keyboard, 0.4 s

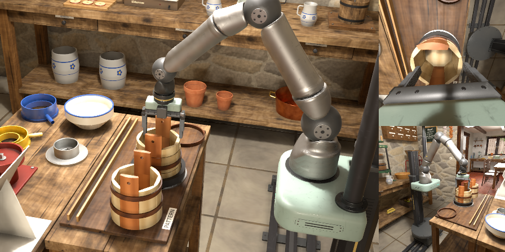R -50 863 1433, 0 100 0, 99 0 -11, 108. Base. Camera 1042, 2 50 86, 100 -4 0

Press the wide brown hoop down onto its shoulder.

> a29 w5 e12
